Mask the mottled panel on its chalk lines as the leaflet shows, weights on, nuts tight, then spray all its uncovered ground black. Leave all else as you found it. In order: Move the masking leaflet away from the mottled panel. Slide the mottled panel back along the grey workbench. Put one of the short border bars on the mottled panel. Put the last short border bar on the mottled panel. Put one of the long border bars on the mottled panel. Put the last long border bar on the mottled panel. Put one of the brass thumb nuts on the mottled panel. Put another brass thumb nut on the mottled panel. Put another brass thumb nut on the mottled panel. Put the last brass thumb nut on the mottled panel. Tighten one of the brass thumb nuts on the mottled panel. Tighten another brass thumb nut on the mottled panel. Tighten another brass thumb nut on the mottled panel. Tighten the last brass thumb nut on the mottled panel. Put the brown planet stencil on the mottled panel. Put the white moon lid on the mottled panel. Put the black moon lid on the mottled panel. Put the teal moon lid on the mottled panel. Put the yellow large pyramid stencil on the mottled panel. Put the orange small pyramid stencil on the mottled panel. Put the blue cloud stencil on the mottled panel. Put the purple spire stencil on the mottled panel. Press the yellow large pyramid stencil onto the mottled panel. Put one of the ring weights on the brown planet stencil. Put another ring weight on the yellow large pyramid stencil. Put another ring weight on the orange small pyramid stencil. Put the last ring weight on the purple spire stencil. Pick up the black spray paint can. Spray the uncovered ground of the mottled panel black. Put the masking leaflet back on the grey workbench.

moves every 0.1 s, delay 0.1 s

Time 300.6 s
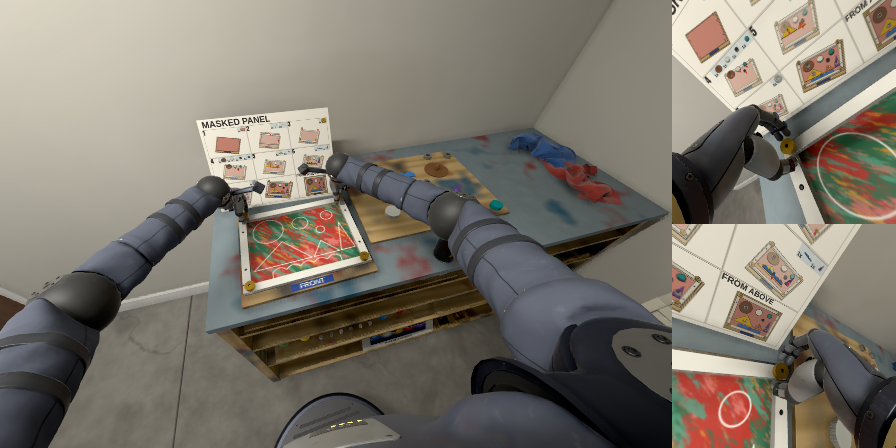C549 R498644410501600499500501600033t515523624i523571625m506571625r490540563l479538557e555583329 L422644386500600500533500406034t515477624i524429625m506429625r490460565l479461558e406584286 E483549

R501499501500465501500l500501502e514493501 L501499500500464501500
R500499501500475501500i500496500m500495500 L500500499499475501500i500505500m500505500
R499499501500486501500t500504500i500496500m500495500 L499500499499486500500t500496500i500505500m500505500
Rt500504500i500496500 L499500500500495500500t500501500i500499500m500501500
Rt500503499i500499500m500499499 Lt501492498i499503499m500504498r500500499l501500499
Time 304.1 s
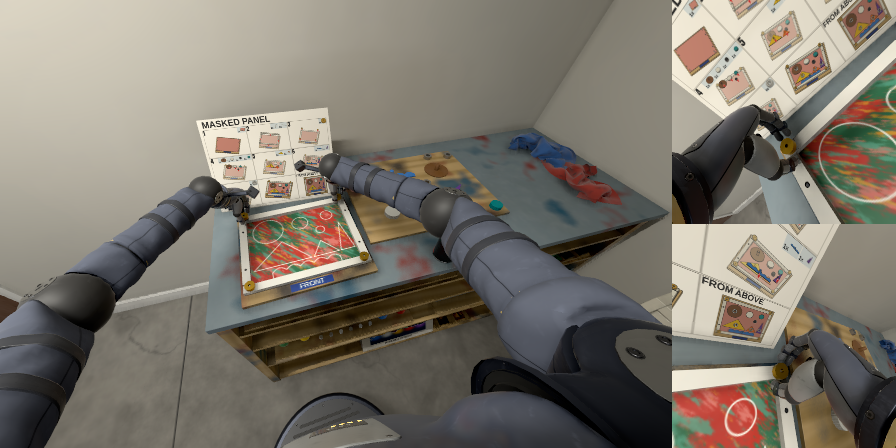C549 R498644410501600500518500598033t515523624i523570625m506571625r490540562l478540556e551581330 L422644386500600500516500401034t515477624i524429625m506429625r490461562l479462556e404583285 E483549

R501499500500457501500t500504500i500498500m500496500r500500503l501499503e525493500 L500499501500456500500t500496500i500504500m500504500r500499503l500499502
R501499501500464501500i500497500m500495500 L501499500500463501500t500495500l500499502
R500499502501474501500m500495500 L500500499500473501500t500495500i500505500m500504500
R499500500500485501500t500503500i500497500m500495500l500500501 L499501499499485500500t500496500i500505500m500504500
Rt500503500 L499500500499494500500t500496500m500504500
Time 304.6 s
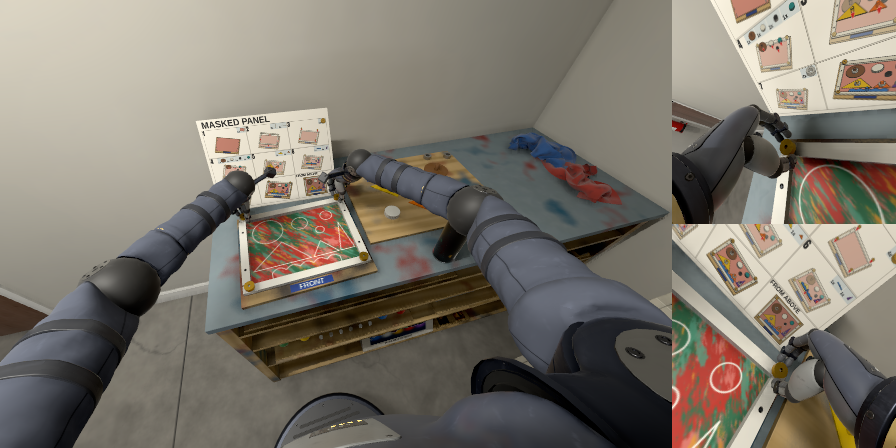C549 R498644410501600500450500587026t515527624i523568625m506567625r490540566l479539559e561580329 L421644386500600501576501435026t515473624i524433625m507432625r490460566l479461560e419583291 E483549

Rt500503500i500497500m500499500 L500500500500499500500t500498499i499501500m499500500
R499499500500502500500t500503500i500497500 L500500499500503500500t501489497i499503499m500503499r500500498l500500498
R499499500500510500500t500499500 L500500499500511500500t501484495i499506498m500505498r500500497l501500497
R499500500500520500500t501510497i500497499m500494497r500500499l500500499 L499500500500520500500
R500500500500532500500t502519494i499494498m500490496r500500497l501500497e492506499 L499500500500532500500t501484495i499507497m500506497r500500497l501499497
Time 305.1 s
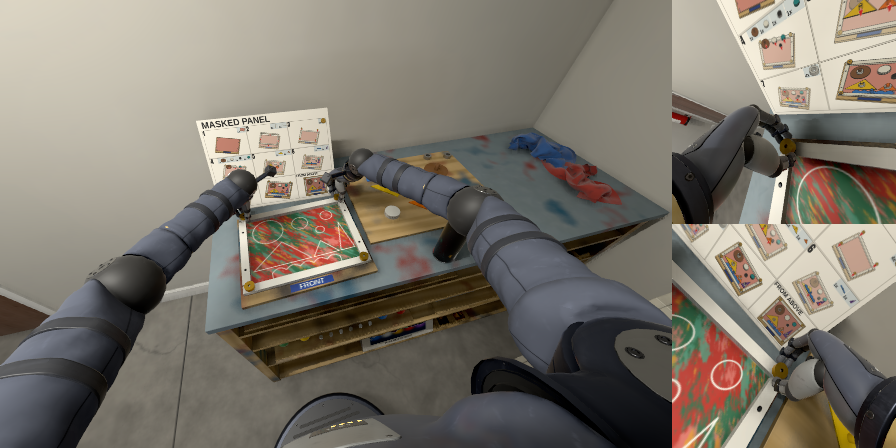C549 R498644410500600500452500588022t515528624i523565625m506565626r490540566l479539560e561580329 L422644386500600500575500434020t516470624i524436625m506435625r490460564l479461558e419583291 E483549

R499500499500542500500t502516495i499495498m500493497 L499500500500542500500t501482494i499508497m499507497r500500497
R498499500500546500500t503516495i499494498m499493498r500500497l501501497 L499500500500546500500t501480494m499508497l500500498e470498486
R498499501500545499500t503518494i499492498m499492497r500500497l501500497 L499499500500546499500t501478492i498510497m499509496r500500497l500500498
R499499501501541499500t504520494m499491497l500500498 L499499500500541499500l500500498e487493495
R499499501501537499500t504522492i499491497m500491496r500500497l500500498 L499499501500537499500t501478492i498512497m500511496r499499497l500499498
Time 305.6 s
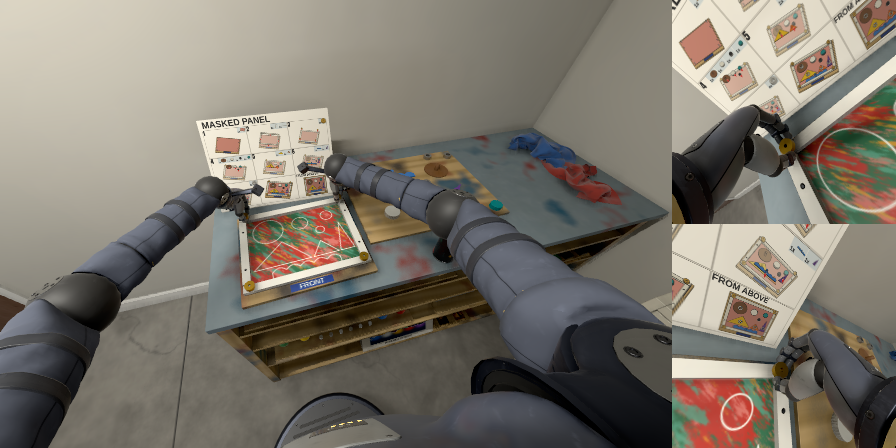C549 R498644410500600499524501597018t514530624i523564624m506562624r490540562l479539556e550582329 L422644386499600499511499401018t516469624i524437624m506436624r491460560l479461554e404584285 E483549

R500499501500533500500t504521493i499492498m500492497l500500498 L499499501501533500500t501480493i498511497m500510497l500499498
R500499501500529500500t504519494i499493498m500493497r500501497l500501498 L499499501501528500500
R500499501500521499500t504518494i499494498l500501498 L499499501500521499500t500482494i499510497m500508497r500499499l500499499
R500499501500511499500t505517495i499495498m500494498r500501498 L499499501500511499500t499484495i499509497l500499499
Rt505516495l500501499 Lt498485495i499508497m501506497r500499499
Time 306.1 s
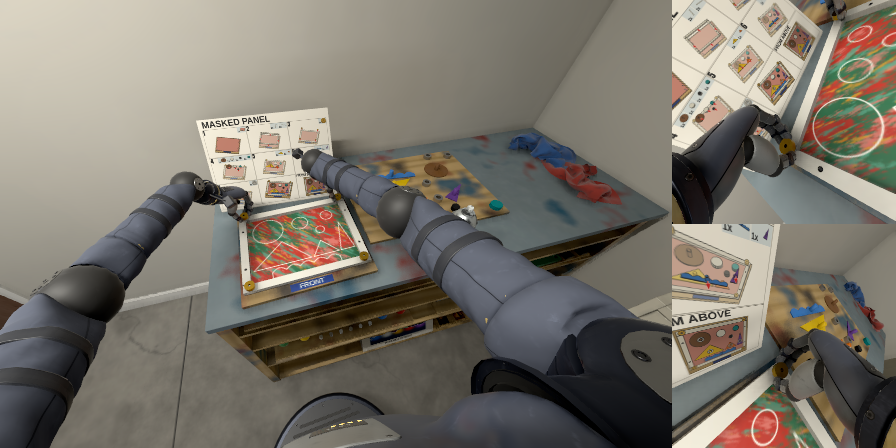C549 R498644410500600500572500569018t514530624i524564625m506562624r490541558l479540552e525578327 L422644386500600500456500410018t517469624i523437625m505436625r490459557l479459552e408582288 E483549

Rt505515496i499495499m500494498r499501499 Lt498486496i499507498m500506498r500499499
R500499501l500501499 Lt498487496
Lr500499499
R500500500m500495498r500501499 Lt499486496
hold
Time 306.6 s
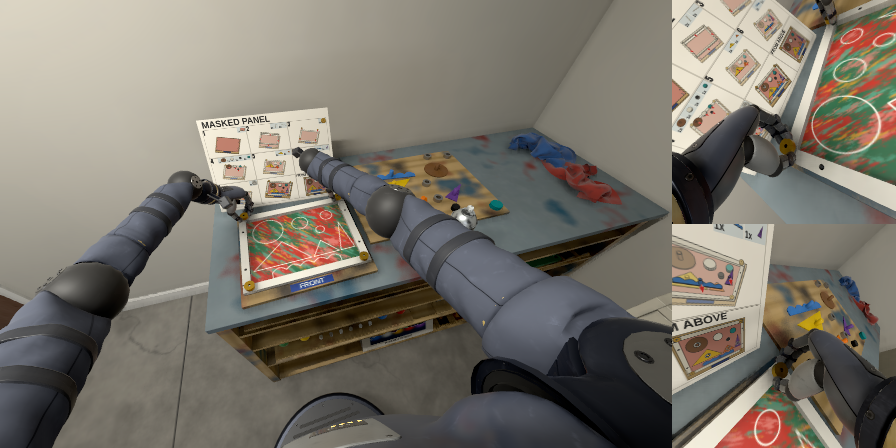C549 R498644410500600500575500567018t515530624i523564625m506562625r490542557l478541551e522577326 L422644386500600500454500411018t516470624i524437625m506436625r490458556l478458551e408581288 E483549

hold
hold
R500500500
hold
hold
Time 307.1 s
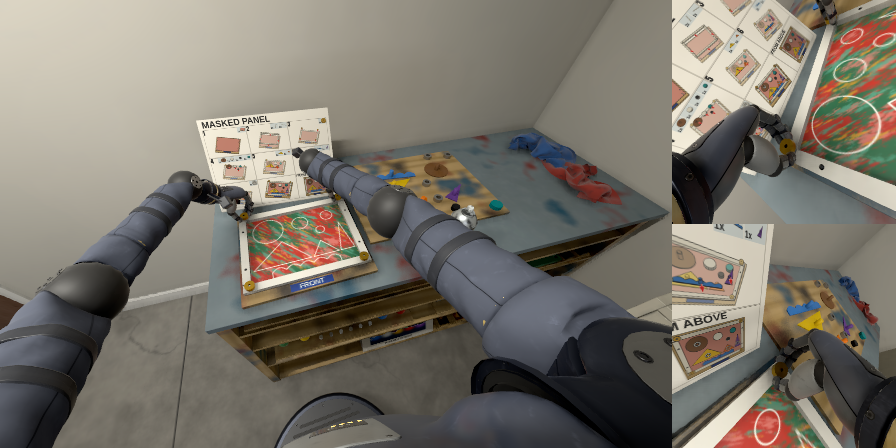C549 R498644409500600500574500567018t515530624i523565625m506562625r490543556l478542551e523577326 L422644386500600500454500411018t516470624i524437625m506436625r490457556l478458551e408581288 E483549

hold
Rt503514496 Lt498487496
R500500501t501507498i500497499m500497499 Lt499494498i499503499m500503499
R500499502500499500500t500499500i500501500m500501500 Lt500501500i500499500m500499500
Rt500499500i500502500m500502500 Lt500502500i500498500m500498500
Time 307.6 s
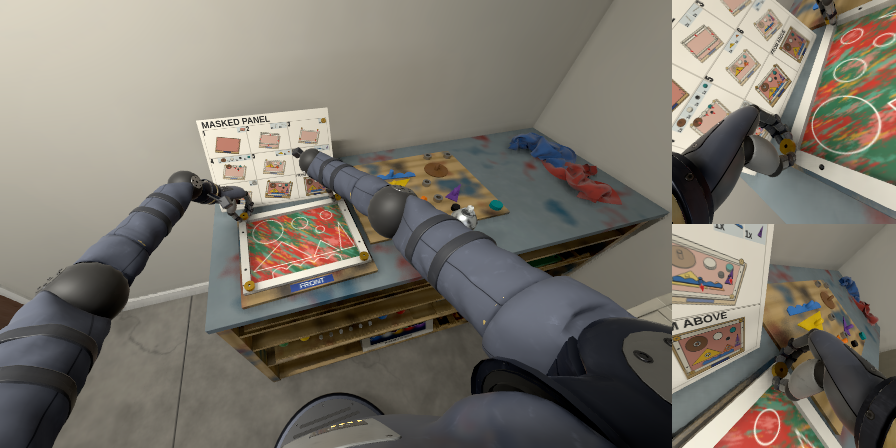C549 R498644409500600500574500567018t515530624i523565625m506562625r490543556l478542551e523577326 L422644386500600500454500411019t516470624i524437625m506436625r490457556l478458551e408581288 E483549

R499500501500499500500t500498500i500503500m500503500 L499500500500499500500t500503500i500497500m500497500
R499500501500491500500t501497500i500504500m500504500 L500500500500491500500t500503500i500496500m500496500
R500500500500481500500t501495500i500505500m500506500r500499502l500499502 L501501500500481500500t499505500i500495500m500495500r500501502l500501502
R501500499500473500500i500503500m500506500r500499504l500499503 L501501499500473500500i500496500r500501503l500501503
R501500499499468501500t500497500m500504500r500497505l501498506 L502499499500468500500r500502507l501503504
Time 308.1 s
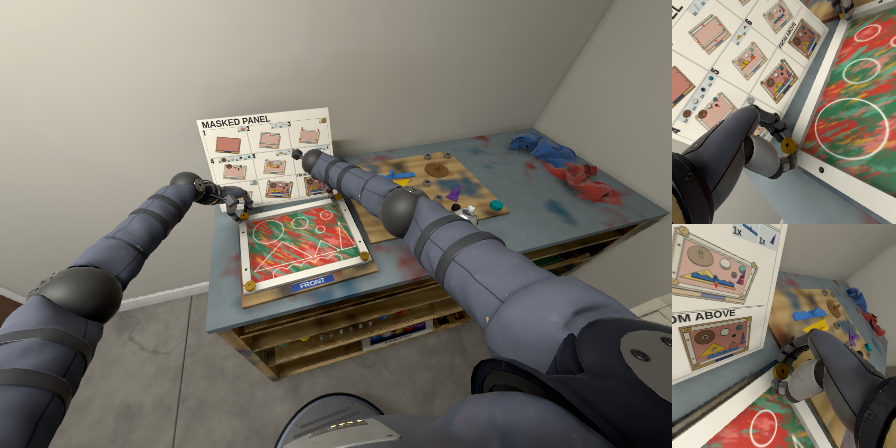C549 R498644410501600500563500577028t515525624i523569625m506568625r490542556l478541551e532580328 L422644386500600500467500406029t516475624i524432625m506431625r490458556l478459551e406582286 E483549

R501500499499465501500r500499506l500500504 L502499499500465500500l501501505
R500500499500462500500l500500502e542502500 L501500500500462500500
R500500500500459500500r500501503l500500502 L500500501500459500500r500500502l500500503
R500500500500456501500r500500502 L500500501500456500500m501500500r500500502
R500501500500457501500t500505500i500496500m500496500r500500502l501499503e524494500 L501500501500456500500t500495500i500504500m501504500r500500503l500500502
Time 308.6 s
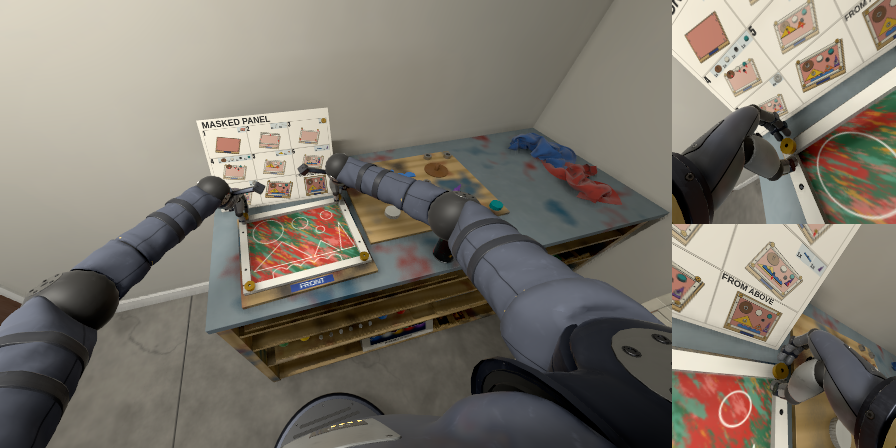C549 R498644410501600500500500600034t515522624i524571625m506572625r490540564l478540557e555583329 L422644386500600500533500406033t515477624i524429625m506429625r490460563l479461558e406583286 E483549

R501500501500465501500 L501499500500464501500
R501498502500475501500t500505500m500496500r500500501 L500499500500474501500i500504500m500504500
R499499500500487501500t500504500i500496500m500496500 L499500499500486500500t500496500i500504500m500505500
R499499500500495501500t500504500m500496500 Lt500499500i499500500m499500500
R499500500500499500500t499500500i500499500m500499500 Lt501491498i499503499m500503499r500500499l500500499
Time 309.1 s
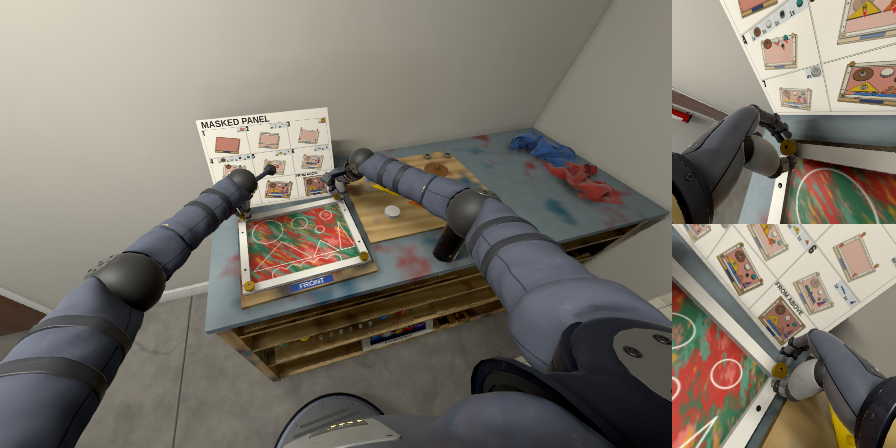C549 R498644410501600500447500585024t515527624i524566625m506567625r490540566l479539559e561581329 L421643386500600501579501439024t515473624i524434625m507434625r490460566l479461559e420582292 E483549

R499500500500503500500t501509498i500498500m500498499r500500499l500500499 L500501500499503500500t502481494i499507498m499507497r500500497l500500497
R500500500500512500500t502519494i499493498m500493497r500500497l500500497 L500501500499511500500t503472489i498512496m500512495l501500497
R500500500500522500500t503526491i499490497m500490496l501500497 L499500500500521500500t503472489i498512496r500500497
R499500500500532500500t502522492r500500497 L499500501500533500500i498514496m500511496r500500497l501499498
R498500501500540500500i498489497m499490497r500500497l501501498e481500502 L499500501500541499500t502474491l500500498
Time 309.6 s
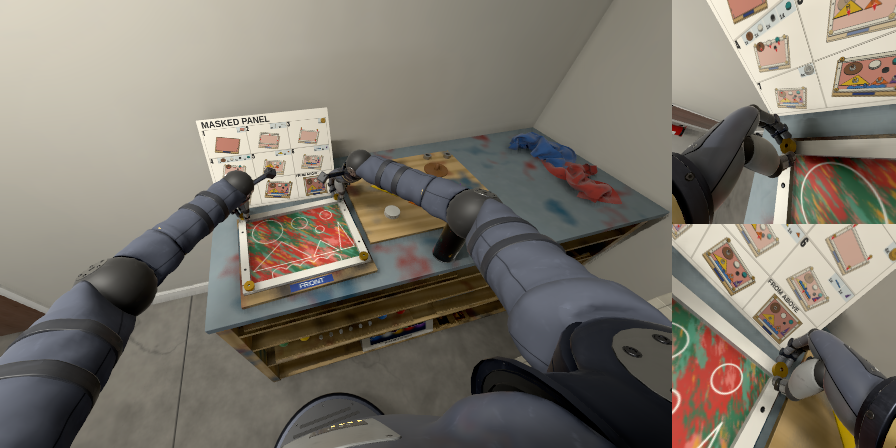C549 R498644409500600500461500592019t515530624i524564625m507564624r490540564l479539557e561581329 L421643385499600500568500427018t516469623i523436625m506437624r490460563l479461557e415583290 E483549

R498500501500544500500t503520494i498490497m499491497l500500498 L499500501500545499500t502476491i499513496m499509496r500500497l500500498
R499499501500545500500t503519494i498491497m499492497r500500497l500500498 L500501500500545499500t501478492i499511496m499508496r500500497l500500498e479495491
R499499501500542499500t503518494i499492497m500493497r500500497l500500498 L500501500500541499500t501481494i499509498m500506498l500499498
R500500501500537499500t503516495i499493498m500494498l500501498 L500500500500537500500t501484495i499508498m500505498r500499497l500499498
R500499501500533500500t503515496i499495498m500495498r500501497l500501498 L500500500501533500500t500486496l500499498e504496505
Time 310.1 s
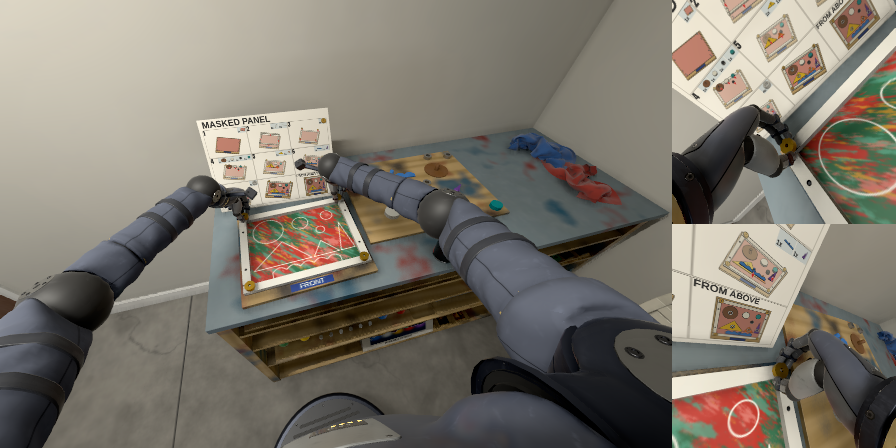C549 R498644410500600500538500593018t514530624i523563625m506563624r490540560l479539554e545582329 L422644386500600499496499400018t516469624i524436625m506437624r490460559l479460553e403582285 E483549

R500499501500529500500i499495499 L501500501501528499500t500487496m500505498
R500499501500521499500t504515496l500501499 L500500501500521499500t500488496r499499499l500499499
R500499500500511499500r499501499l500501499 L501500500500511500500t500487496
Rt504514496 L501500500r499498499
Rr500501499l500501499
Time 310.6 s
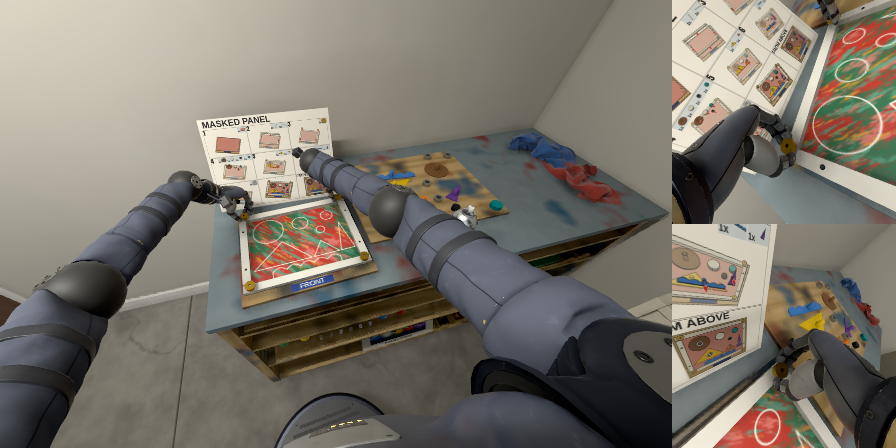C549 R498644410500600500574500567019t514530624i523564625m506564625r490541557l478541552e523577326 L422644386500600500454500411019t516470624i524436625m506437624r490458556l478458551e408581288 E483549

Rt503513496m500495498r500502499 Lt501485496
L500500500500501500500
hold
L501500500500500500500
Rt502508498i500497499m500497499 Lt500492498i499504499m500503499
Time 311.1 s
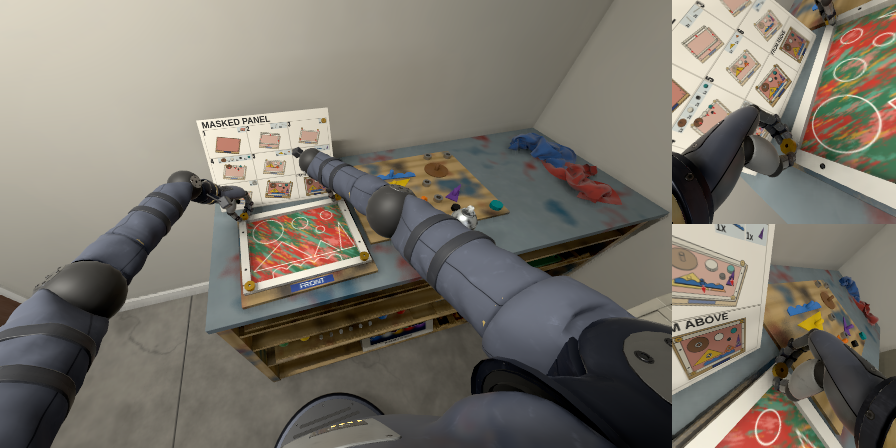C549 R498644410500600500574500567019t514529624i523564625m506564625r490543556l478542551e523577326 L422644386500600500453500412019t515470624i524436625m506437624r490457556l478458551e408581288 E483549

R500500501500499500500t500501500i500499500m500499500 L500500500500499500500t500499500i500501500m500501500
Rt500499500i500501500m500501500 Lt500501500i500499500m500499500
Rt500498500i500503500m500503500 Lt500502500i500497500m500497500
R500500500499496500500t501497500i500505500m500504500 L500501500500496500500t500503500i500496500m500496500
R500500500499487500500t501495500i500506500m500506500r500499502l500499501 L500500500500487500500t500505500i500495500m500494500r500501502l500501501
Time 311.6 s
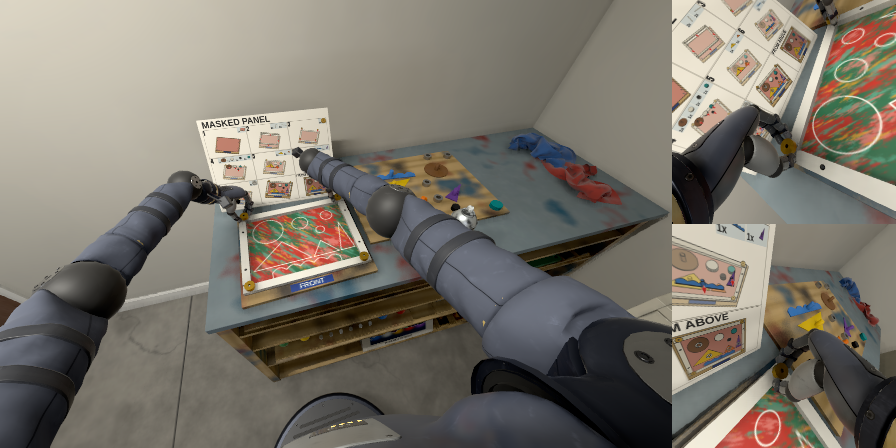C549 R498644410500600500574500567023t514527624i524565625m506565625r490543556l478542551e523577326 L422643386500600500454500411023t515472624i524434625m506435624r490457556l478458551e408581288 E483549

R502500500500478500500r500498503l500498504 L500500499500478500500t500505500r500502504l501502503
R502500499500471500500r500498507l501497504e552509507 L501500499500471500500t500503500r500501503l501502506e491506492
R501500499500467500500t500499500r500499504l501499505 L502499500500468500500i500499500m500499501r500501506l500500504
R500500499500464501500m500501501 L501499501500464500500m500499501l500501503
R500500500499460501500r500500502l500500503 L500500500500460500500r500501505l500500502
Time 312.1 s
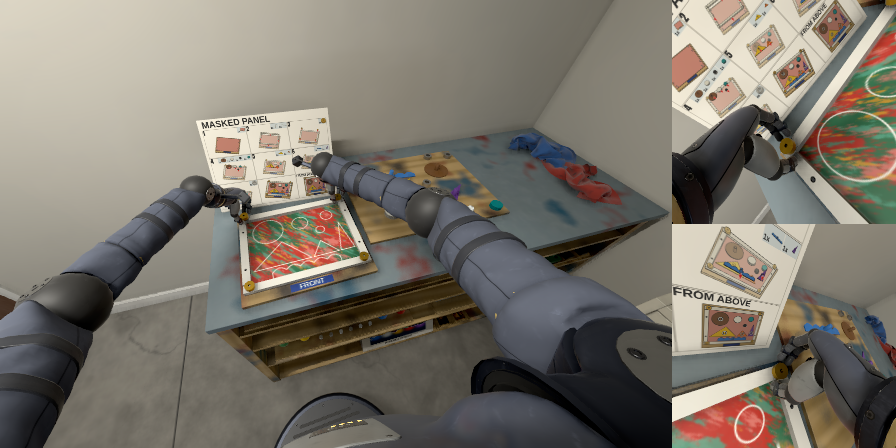C549 R498644410501600500539500592034t515522624i524571625m506571625r490541562l478539555e544581329 L422644386500600500495500400033t515477624i524429625m506429625r490459560l478460556e403583284 E483549

R500500500499457501500 L500500500500457500500r500500502
R500500500500455501500r500500502l500500502e529495500 L500500501500455500500r500500502l501500502
R501500500500460501500t500505500i500496500m500494500r500499503l501500502 L501499500500459501500t500495500i500505500m500505500
R501499501501469501500 L501499500500468501500
R500499501501480501500t500505500i500496500m500494500e504496501 L500500500500479500500t500495500i500505500m500505500
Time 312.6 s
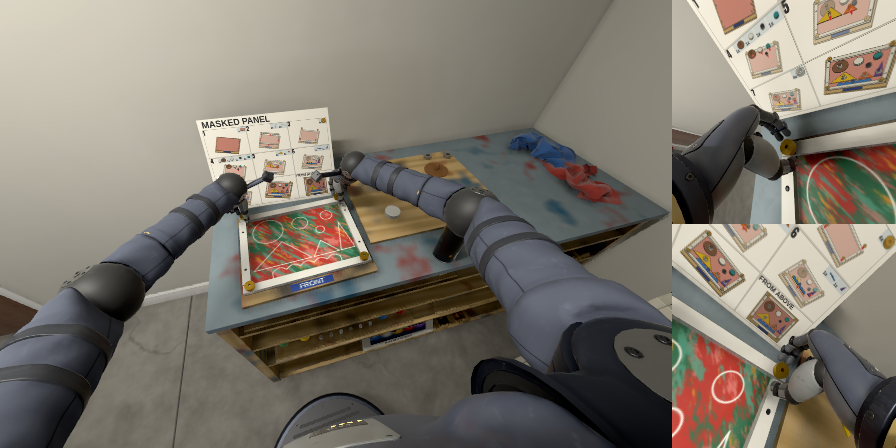C549 R498644409501600499463501593032t515523624i524570625m506571626r490541564l478539559e561581329 L422643386500600500566500425032t515477624i524430625m506430626r490460566l479461559e414583290 E483549

R499499500500490500500t500505500i500496500m500496500 L499500499499490500500t500496500i500505500m500505500
Rt500501500i500501500m500499500 Lt500497499i500502499m500502499
R499500500500501500500t501509498i500497499m500496498r500500499l500500499 Lt501488497i499505499m500505498r500500498l500500499
R500500500500507501500t502519494i499492498m500491496r500500497l500500497 L500500500500506500500t502479493i498509497m500508496r500500497l500500497
R500500500500515501500t503525491i498488497m500488495 L500500500500515500500t502477492i498511497m500509496
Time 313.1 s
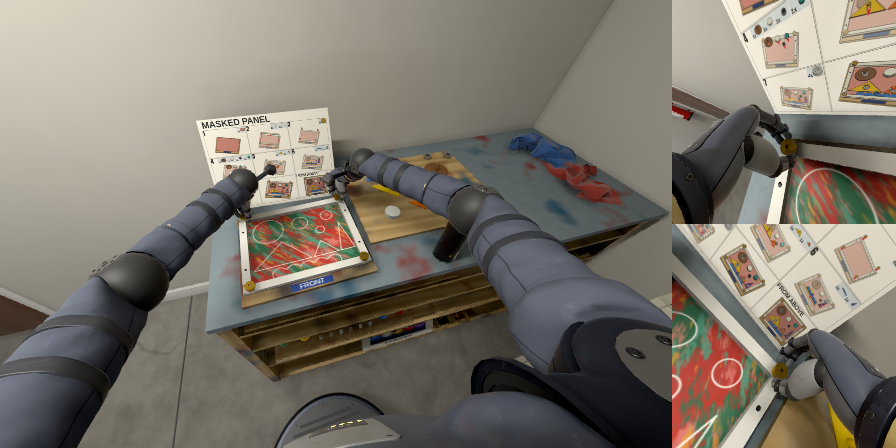C549 R498644410501600500446500584022t515528625i524566625m506564626r490540566l479539560e562580329 L422644386500600500579500439021t515471624i524435625m506436625r490460565l479461559e421582293 E483549

R499500500500526500500t502523492i499491497r500500497l501500497e494505499 L499500500500527500500i499512496m500510496r500500497l501499497
R499500500500537499500i499491497m499488495r500500497l501501498 L499500500500538500500t501480493r500500497
R499499500500544500500t502520493l501501498 L499500500500544500500t501481494i499511497m499509497l501499498
R499499500500546500500t503519494i498493498m499489496r500500497l500500498 L500500500500546499500t501482494i498509497m499508497r500500497l500500498e474497488
R500499501500544500500t503517494m500490496l500500498 L500500500500544499500t501484495i498508498m500507498l500500498
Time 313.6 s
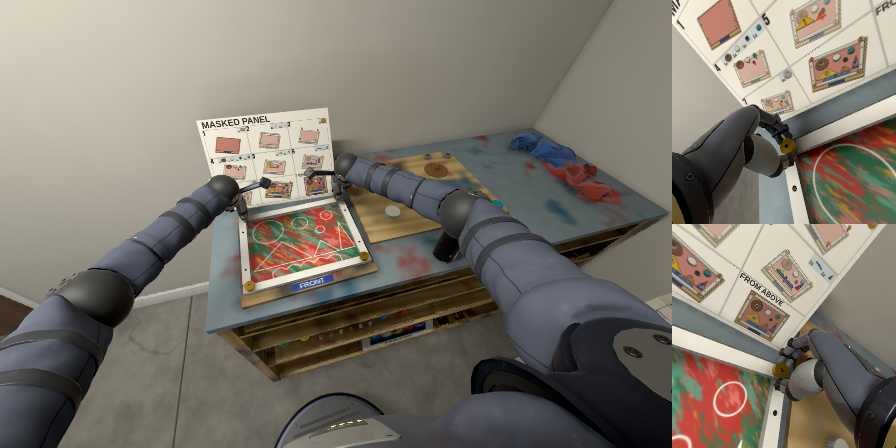C549 R498644410500600500498500600018t514530624i524563624m506564625r490540561l479540555e556582329 L422644386499600500536500407018t516470624i524437625m506438624r490460561l479460555e408584286 E483549

R500499501500539499500t503516495i499494499m500491497r500501497l500500498 L499500500500539499500t500486496m500506498r500499497l500500498
R500499501500535499500t503515496m500492497l500501498 L499500500500535499500t500487496i499507498m500505498l500499498e502494504
R500499500500531499500i499495499l500501498 L500500500501530500500t499488497r500499498
R500499500499526500500t503514496i499496499m500493498r499501498 L500500500501525500500t499489497i499507498r500499498
R500499500499516500500t502513497i499497499m500494498l500501499 L500500500500516499500m500504498
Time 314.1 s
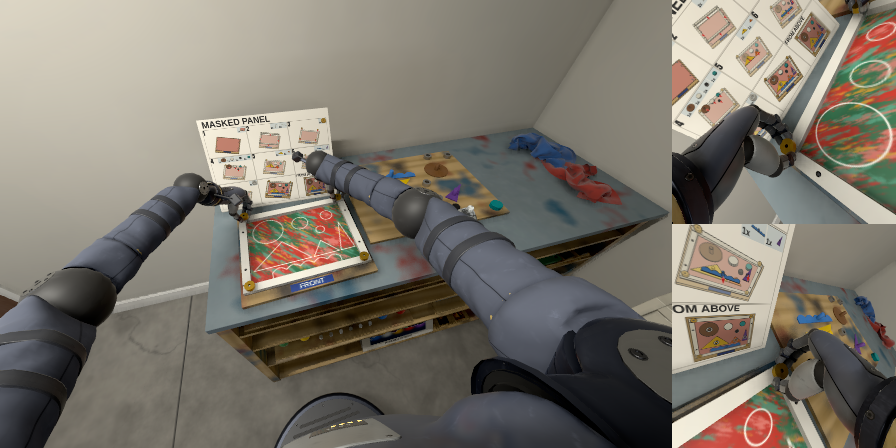C549 R498644410500600500564500577019t514529624i524562625m505563625r490541558l479541552e533580328 L422644386499600500466500406018t516470624i524436625m506437625r490459557l478459552e405582286 E483549

R500499499500506499500t502512497r500501499 Lt499489497i498506498r500499499
Rt502511497i500497499r500502499 Lt499490497r500499499
R500500500t502510497m501495498 Lt499489497
Rt502509498i499497499 Lt499488496i499507498
Lt499487496m501505498
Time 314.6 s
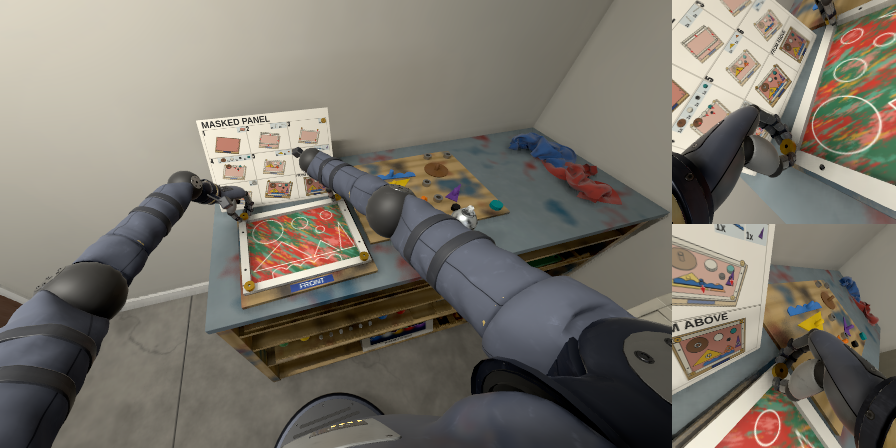C549 R498644410500600500574500567019t515529624i524563625m506563625r490543556l478542551e522577326 L422644386500600500453500412019t516470624i523436625m505437624r490457556l478459551e408581288 E483549

Rt502510497 Lt499486496i499508498m501506498
hold
Rt501505499i500499500m500497499 Lt500493498i499504499m500503499
R500500500500499500500t500500501i501500500m500501500 Lt501500500i500499500m499500500
Rt500498500i500502500m500502500 Lt500502500i500498500m499498500
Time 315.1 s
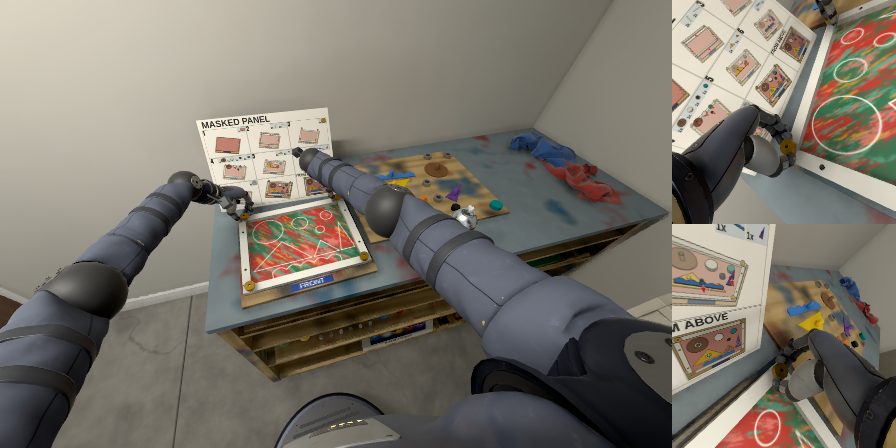C549 R498644410500600500574500567020t515529624i523563625m507564625r490543556l478542551e522577326 L422644386500600500454500411019t515470624i524436625m506437625r490457556l478459551e408581288 E483549

R500500500500500500500t500497500i500503500m500503500 Lt500503500i500497500m500497500
R500500500500495500500t500496500i499504500m500504500 L500500500500494500500t500503500i500496500m500496500
R500500500500485500500t500495500i500505500m500506500r500498502l500499502 L500500500500485500500t500504500i500495500m500495500r500501502l500501502
R502500500500476500500t501497500i500504500r500499504l501498503 L501500499500476500500t500504500m500495500r500501503l501503503
R501499499500470501500r500497505l501498506 L502499499500470500500r500502507l500502505e491507493
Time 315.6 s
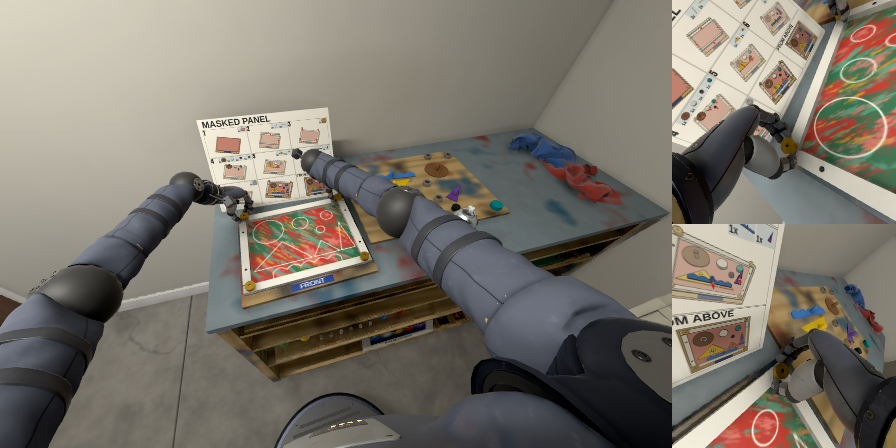C549 R498644410501600500566500575030t514524625i523568625m507569626r490542556l478542551e530579327 L422644386500600500463500407028t516474624i524431625m506432625r490458556l478459552e406582286 E483549

R501500499500467501500i500502500r500499506 L501499500500467500500r500501506
R500501499500463500500r500500504l500500503 L500500500500463500500l500500502
R499500500499460500500r500501503l500500502e538498500 L500500500500460500500r500500502l501500502
R500500500499457501500r500500502l500500502 L501500501500457500500r500500502
R501499501500456501500t500502500i500499500m500498500r500499503 L501499501500455500500i500502500r500500503l500500503
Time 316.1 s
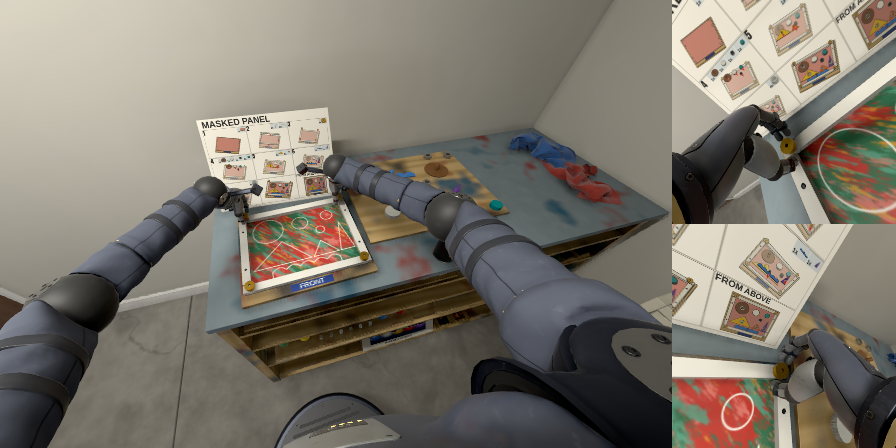C549 R498644409501600500507500600034t515522625i523571625m507572626r490541564l479540558e554583329 L422644385500600500527500404033t515477624i524429625m506429625r490459563l478461557e406584285 E483549

R501500501500462501500t500506500i500496500m500494500e517494500 L501499500500460501500t500496500i500505500m501504500l500500502
R501499501500471501500r500500501 L500500500500470501500
R500499501500482501500t500505500i500496501m500494500 L499501499499482500500i500505500m500504500
R499499500500492501500t500504500i500496501m500496500 L499500499499492500500t499497500i500504500m500504500
Ri500495500 Lt499497500m500504500
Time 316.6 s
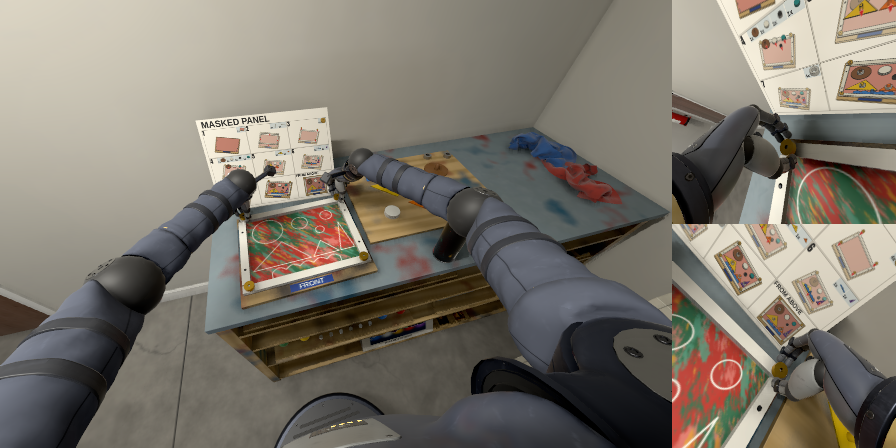C549 R498644409501600500448501585024t515528625i523567625m507566626r490540566l479540559e561581329 L421644386500600500578500438025t516474624i524434625m507433625r490459566l479461559e420583292 E483549

R499500500500501500500t500507498i500498498m499497498r500500499 L500500500500501500500t499500500i500502500
R499500500500508500500t501512496i499496498m499494497r500500497l500500497 L500500500500508500500t500494499i499504499m500501499r500500499
R499499500500517500500l501500497 L500500499500517500500t501487496i499507498m499504498r500500497l501500497
R499499500500528500500t502512496r500500497 L500500499500528500500t502482494i498508497m499507497
R499499500500538500500t502516495i499494498m500494498r500500497l501501498 L499500499500538500500t501482494i499509497m500508497r500500497e466502485
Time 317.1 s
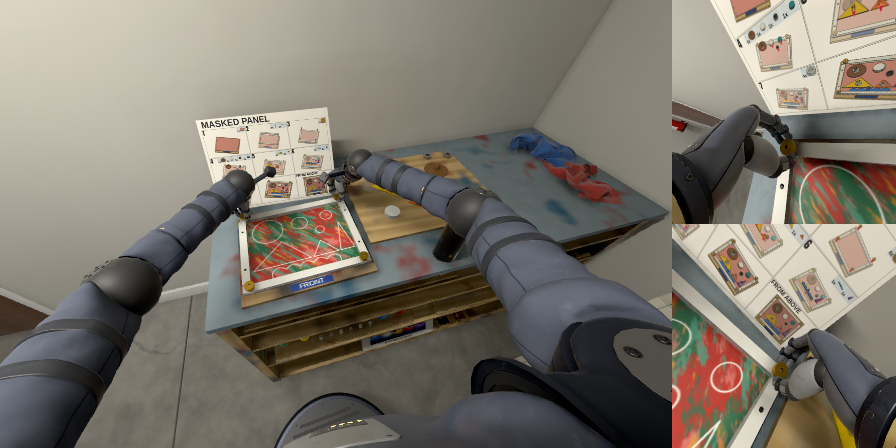C549 R498644409500600500457501590019t514530624i523565625m506563625r490540564l479540557e561581329 L422643386500600500571500430020t515471624i524437625m506436624r490459565l479461559e417584290 E483549

R499499500501544500500t503518494i499492497m500493497l500500498 L499500499500543499500t501481494i498510497m500508497r500500497l501500497
R498499500501546500500r500500497l500500498 L499500500500545499500t501480493i498511496m500509496
R499499501500543500500t504519494i499492498m500492497r500500497l500500498e458496502 L499500500500543499500t500480493i498511496r500500497e484494495
R499498501500538499500t504520494i499492498l500501498 L499500500500538500500t500482494r499500497l500500498
R499498501500535499500r500501498l500501498 L499500500500535500500t500483494i499510497m500508497
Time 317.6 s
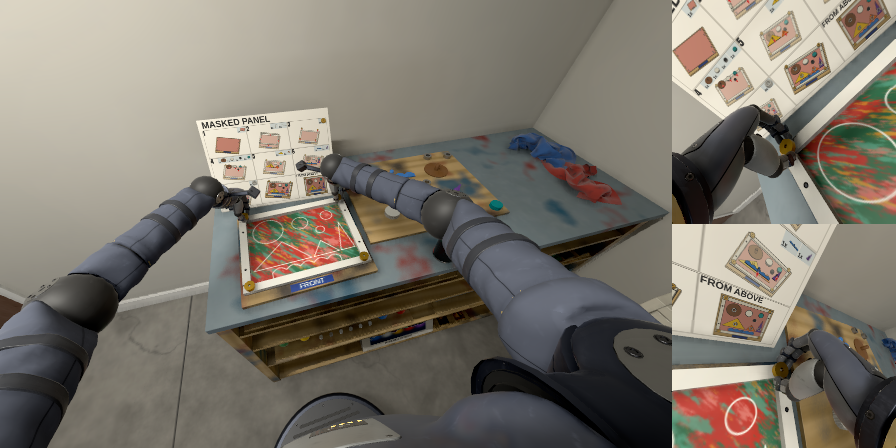C549 R498644410499600499532501595017t513531624i523564624m506562624r490540560l479540554e547582330 L422644386500600500502500400018t516469623i523437625m506436624r491460561l480461554e404583285 E483549

R499499501500531499500t505519494r500501498l500501498 L499499500501530499500i499509497m500507497r500499497l500499498
R499499501500525499500t505518494i499493498m500493497 L499499500501525499500t499484495r500499498
R500498500501515500500t505517495i499494499m500494498r499501499l500501499 L499499500500515500500t499485495l500499499
R500498500501506500500t505516495i499495499 Li498509497r500499499l500499499
Rt505514496r499501499 L500499501500501500500t499486496m499507498
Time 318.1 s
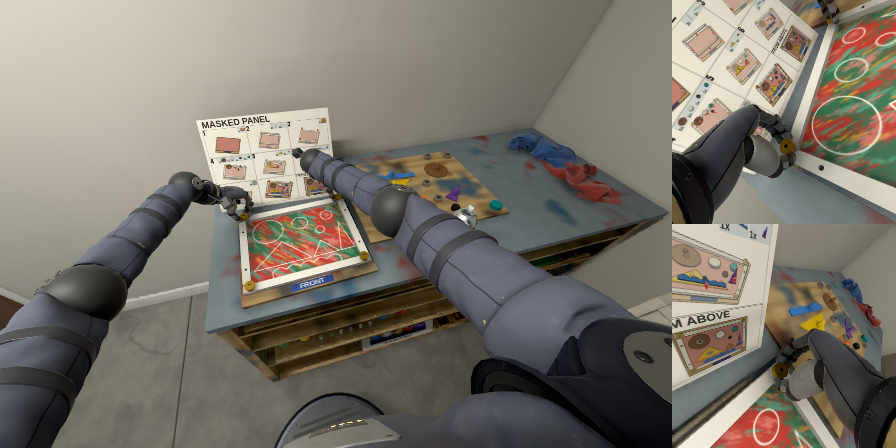C549 R498644409500600500573501568018t514531624i523564625m506562625r490541557l478541551e525577327 L422644386500600500454500411018t516470623i524437625m506436624r490459557l479460552e408582287 E483549

Rm500494498r500502499
R500499501t504513496m500495498 Li499508498r499499499l500499500
Rt503512496i500495498
Rt503512497i500495499m500496499 Lm500506498
Lt499486496i499507498r500499499
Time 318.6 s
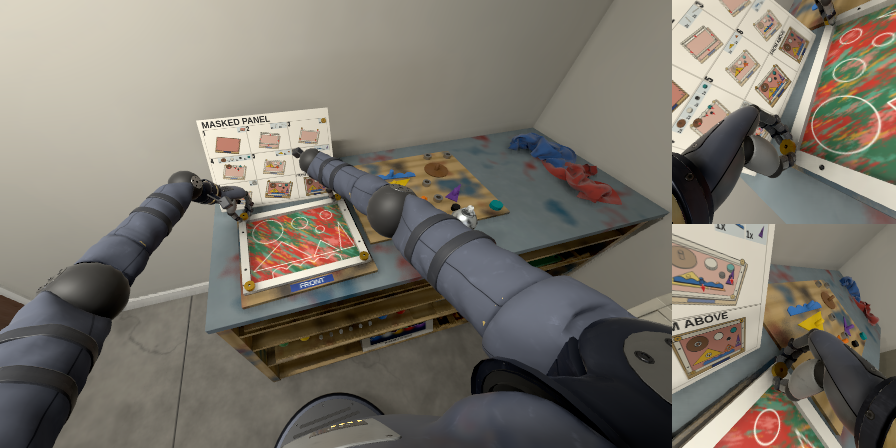C549 R498644409500600500574500567018t515530624i523565625m506562625r490543556l478542551e523577326 L422644386500600500453500412018t516470624i524438625m506437624r490458556l478459551e409581288 E483549

Rt503513496i499495499m500496498 Lt498487496m500505498
Rt502507498i499498499m500498499 Lt499493498i499503499m500503499
R500499501500499500500t500500499i500500499m500500499 L499500500500499500500t501500500i499500500m500501500r500501500
Rt500499500i500502500m500502500 Lt500501500i500498500m500498500
R500499500500500500500t500498500i500503500m500503500 L499500500500500500500t500502500i500497500m500497500
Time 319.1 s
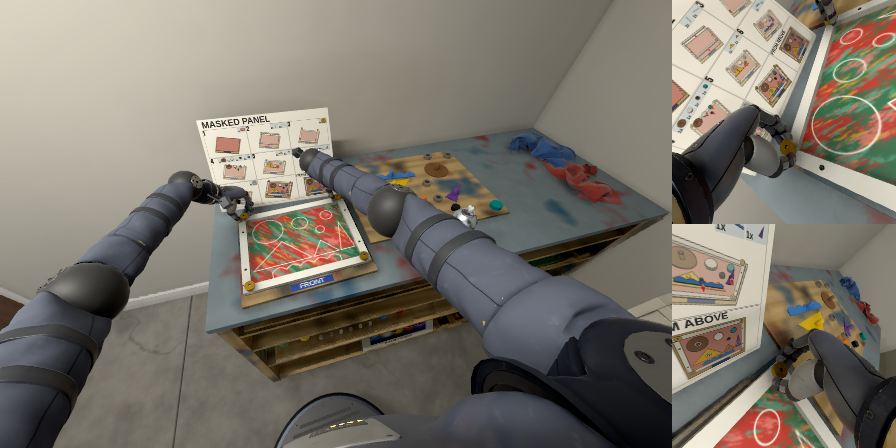C549 R498644410500600500574500567020t515529624i523565625m506562625r490543556l478542551e523577326 L422644386500600500454500411020t516471624i523437625m506436625r490457556l478458551e408581288 E483549

R499499500500496500500t500497500i500504500m500504500 L499500500500495500500t500503500i500496500m500496500e494498498
R500500501500486500500t501495500i500505500m500507500r500499502l500499501 L500500500500486500500t499505500i500494500m500495500r500501502l500501501
R501501500500477500500i500503500r500500504l501498505 L501500499499477500500i500495500r500503503l500501503
R502500499500471500500r500499504l500499503 L502501499499471500500m500497500r500501506l500501503e493509491
R501500499499467500500r500498506l501499505e545503504 L502499500500467500500l501501506
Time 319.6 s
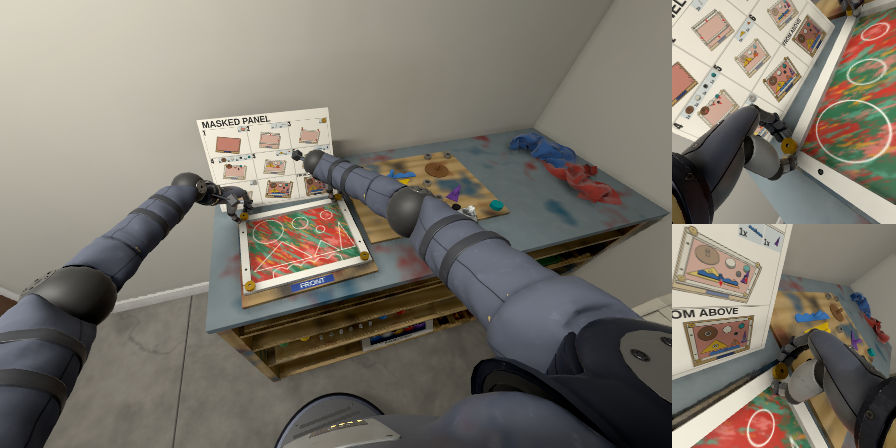C549 R498643410500600500559500581032t515523624i523571625m506570625r490542558l478541553e535580328 L421644386500600500472499404031t516476624i524430625m506430625r490459558l478459552e404581285 E483549

R500500499499463501500r500498505l500499504 L501500500501463500500r500500503
R499500500500460501500r500499504 L500500500501460500500r500500502l501501504
R500501500500458501500r500500502l500499502 L501500500500457500500r500500502l500500502
R501500500500455501500i500501500r500500502e528495500 L501499501500455500500i500501500r500500503l500500502
R501499501500460501500t500504500i500497500m500496500l501500501 L501500501500460500500t500496500i500505500m501504500l500500501
